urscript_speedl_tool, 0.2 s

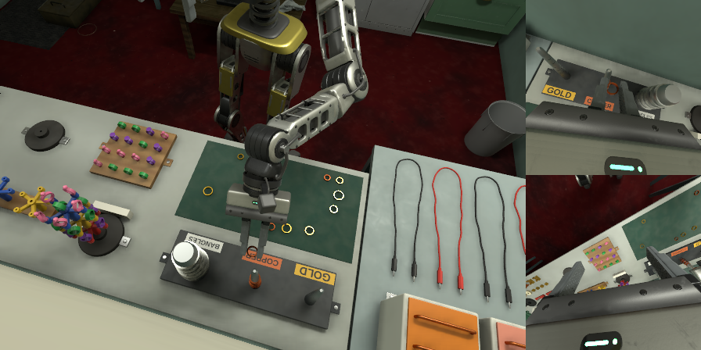R -184 359 570, 0 100 0, 86 0 -51, 110. L -14 584 154, -12 71 -69, -98 0 18, 21. Base. Camera 759, 1 88 48, 100 -1 0

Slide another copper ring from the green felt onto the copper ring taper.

speedl(in_tool([0.000, 0.000, 0.000, 0.00, 0.00, 0.00]), a=5) # right
rq_move(0) # right
speedl(in_tool([0.094, -0.033, 0.066, 0.03, 0.02, -0.03]), a=5) # left
rq_move(255) # left
set_base([0.000, 0.000, 0.00])
